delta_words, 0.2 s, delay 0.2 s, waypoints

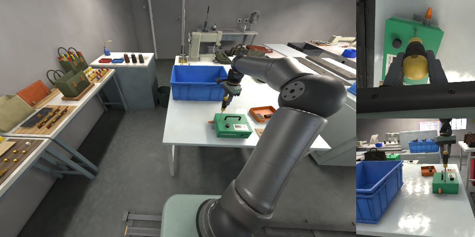R 289 446 569, 0 100 0, -25 0 97, 31. Base. Camera 703, 0 72 69, 100 0 0

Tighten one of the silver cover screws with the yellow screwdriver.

R left 1 down 5 ccw 5 close 9 B500500500
